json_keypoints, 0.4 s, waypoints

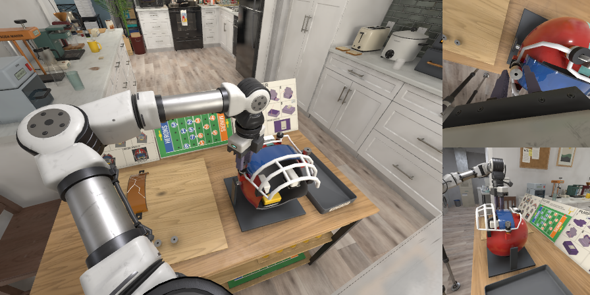R 569 -266 276, 1 0 -100, 39 -92 0, 32. Base. Head -25 43. Camera 245 -35 704, 66 -31 -68, -43 -90 0
{"arm": {"points": [568.3, -266.2, 396.3, 558.8, -242.5, 276.3, 579.1, -289.8, 276.4]}, "base": [0.0, 0.0, 0.000], "head": [-0.443, 0.751]}

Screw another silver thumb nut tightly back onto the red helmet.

{"arm": {"points": [568.3, -266.1, 396.2, 559.3, -262.6, 276.2, 577.7, -270.5, 276.3]}, "base": [0.8, 0.3, 0.000], "head": [-0.446, 0.750]}
